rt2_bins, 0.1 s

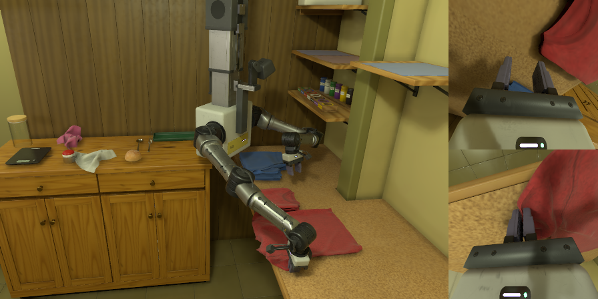R 645 -486 14, -14 15 -98, -65 73 20, 6. L 405 52 124, 21 1 -98, -44 -89 -10, 40. Base. Camera 955 -1431 891, -51 77 -39, 83 56 2

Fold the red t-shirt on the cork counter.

0 128 128 128 128 128 128 253 128 128 128 128 128 128 145 128 128 128
